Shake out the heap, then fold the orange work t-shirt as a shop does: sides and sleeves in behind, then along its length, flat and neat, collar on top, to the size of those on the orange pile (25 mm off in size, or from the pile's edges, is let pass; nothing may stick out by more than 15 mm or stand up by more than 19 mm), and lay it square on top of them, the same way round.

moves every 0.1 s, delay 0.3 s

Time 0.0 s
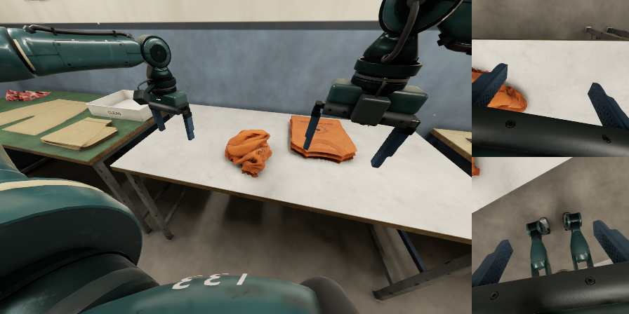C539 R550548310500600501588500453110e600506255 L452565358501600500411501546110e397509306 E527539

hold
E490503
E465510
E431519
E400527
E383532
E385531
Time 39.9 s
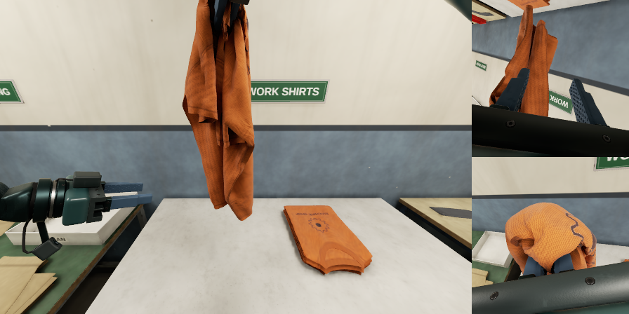C522 R492467351470543585594500534009e563490282 L445556329567536565430500571055e363552235 E500522

L501544508
L500537507
L500527505
L500514503
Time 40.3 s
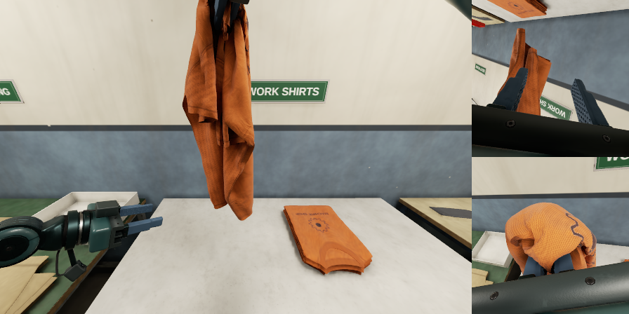C522 R492466351470543585594500533009e563490282 L446575333567534566430500572059e363548237 E500522

hold
hold
L500500500
hold
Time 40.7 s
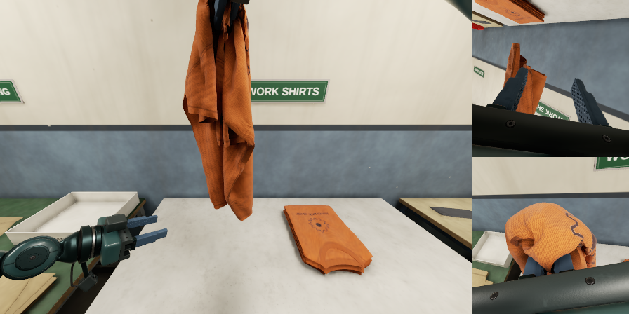C522 R492466351470543585594500534009e563490282 L446585334567534566430500571059e364543243 E500522

hold
L504503500503498498500
L510507499505496496497
L516510498507494495500
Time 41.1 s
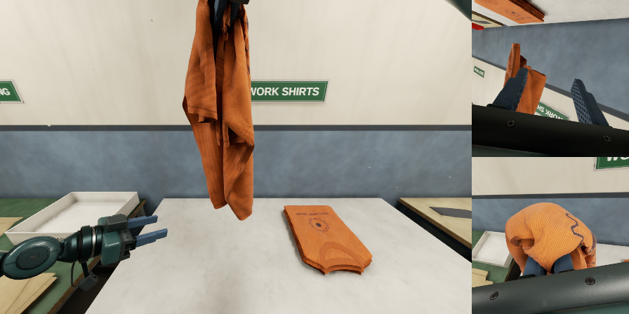C522 R492466351470543585594500534009e563490282 L446585334567534566430500571059e364544243 E500522

L519511498509492494500
L520511498511491492500e518488550
L520509498511491492500e523494555
L517505499510493493493e527495553
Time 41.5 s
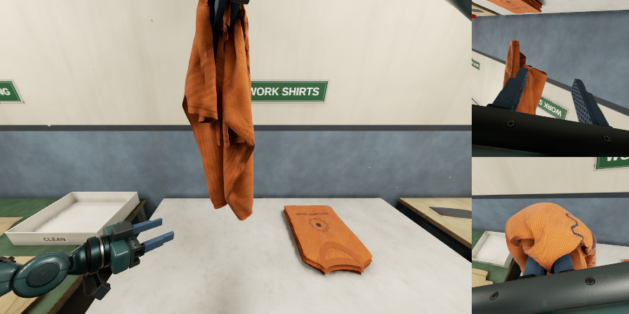C522 R492466351470543585594500533009e563490282 L451588334564525572425499567059e365539249 E500522

L514503500508494494500e537488556
L512502500507494495500e556478564
L511500500506494495500e570474564
L507498500505496497500e554483542
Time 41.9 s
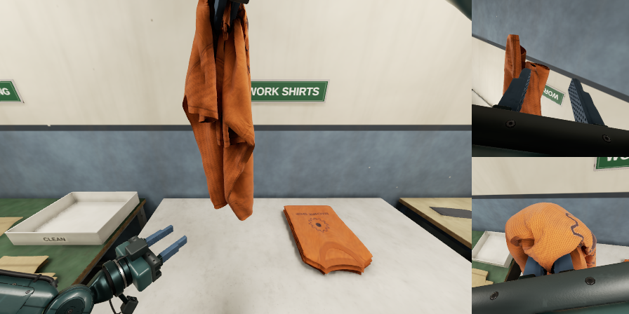C522 R492466351470543585594500533009e563490282 L459592333557508581418498558052e374535270 E500522

Le525494517
L498499500501499500497
hold
L500499500500500500500
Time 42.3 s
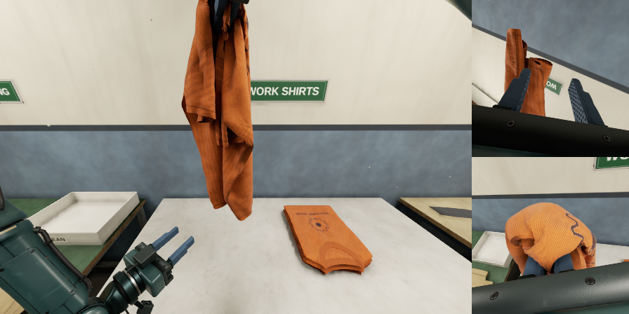C522 R492466351470543585594500533009e562490281 L462592333553499585415499553052e397527292 E500522

hold
hold
hold
hold
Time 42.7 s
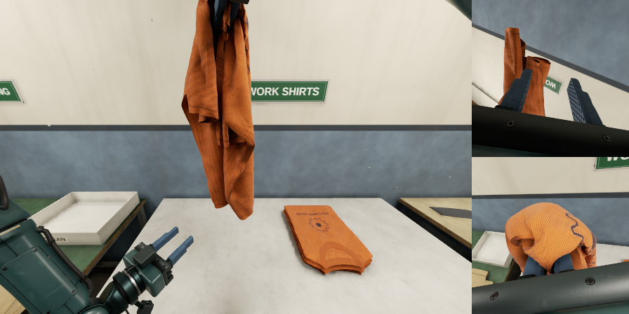C522 R492466351470543585594500534009e563490282 L462592333552499585415499552049e399526293 E500522

hold
hold
hold
hold
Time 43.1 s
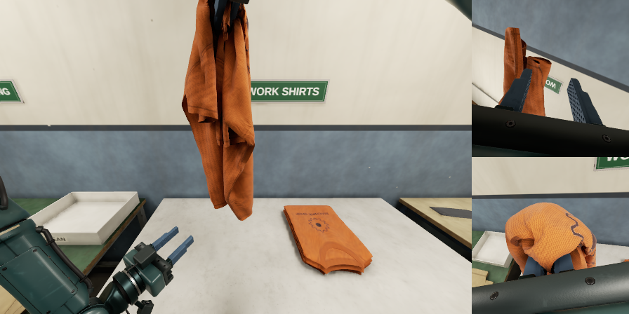C522 R492466351470543585594500534009e563490282 L462592333552499585415499552049e399526293 E500522

hold
hold
hold
hold
